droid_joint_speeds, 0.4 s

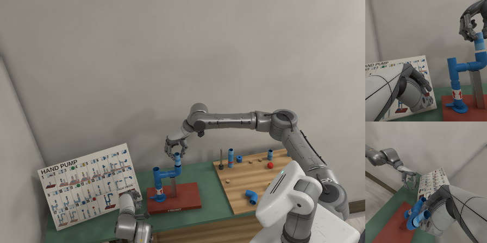R joints 83 51 -70 86 99 -54 -9, 751 -117 288, -1 2 -100, 52 86 1, 18, tips 16 32 134, 26 66 136, 7 67 135, -11 47 60. L joints 31 29 -33 93 26 -28 45, 767 103 139, 37 -58 -72, -86 9 -51, 12, tips 16 -37 134, 26 -64 135, 6 -65 135, -11 -44 71. Torso joints 720. Base. Camera -209 504 1300, 67 -46 -58, -60 -80 -6

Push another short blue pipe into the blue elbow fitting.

[-0.05, -0.01, 0.01, 0.00, 0.00, 0.04, -0.02, 0.97, 0.000, 0.000, 0.000, 0.000, 0.000, 0.000, 0.000, 0.000, 0.000, 0.000, 0.000, 0.000, 0.00, 0.00, 0.00, 0.00, 0.00, 0.00, 0.00, 0.88, 0.000, 0.000, 0.000, 0.000, 0.000, 0.000, 0.000, 0.000, 0.000, 0.000, 0.000, 0.000, 0.000, 0.000, 0.000, 0.000]
